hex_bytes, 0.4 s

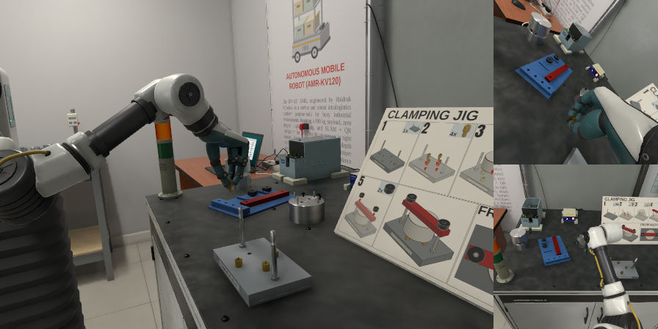R -50 171 727, 8 100 1, 68 -6 73, 4, tips 14 37 124, 24 56 125, 6 56 125, -10 42 56, -22 41 51. Base. Camera 282, -1 19 98, 100 6 0

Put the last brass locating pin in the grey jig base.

42E59B7018027F9887FFF80681F7F37F77E77F48037EE7F87F480B804800800800800800800
